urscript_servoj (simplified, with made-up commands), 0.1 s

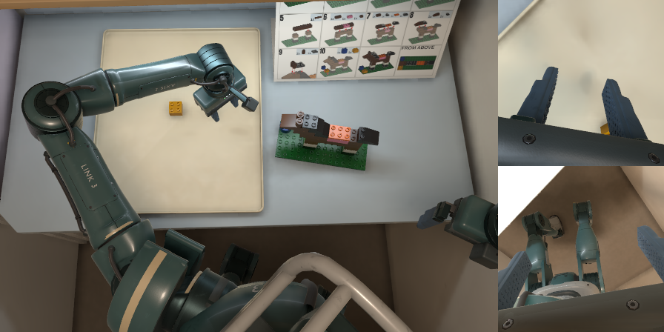R joints -20 140 57 112 -38 91 -123, 316 -170 376, 0 0 -100, 0 -100 0, 110. L joints 109 60 -123 102 -82 70 -76, 450 320 77, 0 -5 -100, -91 40 -2, 47. Torso joints 315. Base. Camera 112 84 1028, 24 12 -96, 45 -89 0
right: servoj([-0.3423, 2.4455, 0.9975, 1.9628, -0.6552, 1.5953, -2.1423])
right: rq_move(0)
left: servoj([1.9087, 1.0528, -2.1540, 1.7832, -1.4254, 1.2304, -1.3346])
left: rq_move(146)
set_torso([0.315])
set_base([0.000, 0.000, 0.0000])

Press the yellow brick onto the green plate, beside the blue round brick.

right: servoj([-0.3427, 2.4454, 0.9967, 1.9666, -0.6567, 1.5920, -2.1407])
left: servoj([1.9151, 1.1721, -2.1271, 1.9016, -1.6654, 1.3022, -1.4834])
set_torso([0.316])
